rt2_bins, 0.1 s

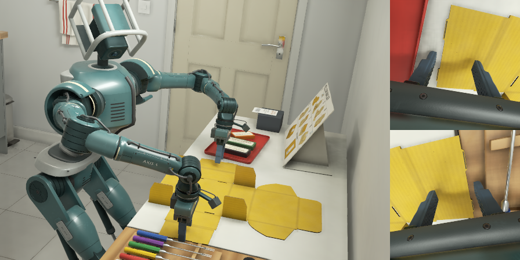R 507 -322 825, -3 16 -99, 14 -98 -16, 60. L 427 223 825, 1 -16 -99, 14 -98 16, 60. Base. Camera 930 -1521 1609, -31 88 -35, 93 36 9

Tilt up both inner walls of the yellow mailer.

0 128 128 127 128 128 128 115 128 128 126 128 128 128 117 128 128 128
